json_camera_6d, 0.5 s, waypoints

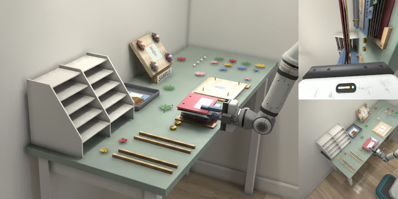R 204 40 1814, -92 -19 34, -4 92 39, 12. Base. Camera 823, 3 -92 -39
{"arm": {"position": [0.204, 0.040, 1.814], "rotation": [0.388, -0.342, 0.856, -0.044, 0.921, 0.388], "gripper": 0.012}, "base": [0.000, 0.000, 0.000]}

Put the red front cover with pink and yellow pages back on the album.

{"arm": {"position": [0.224, 0.013, 1.879], "rotation": [0.442, -0.334, 0.833, -0.044, 0.919, 0.392], "gripper": 0.000}, "base": [0.000, 0.000, 0.000]}
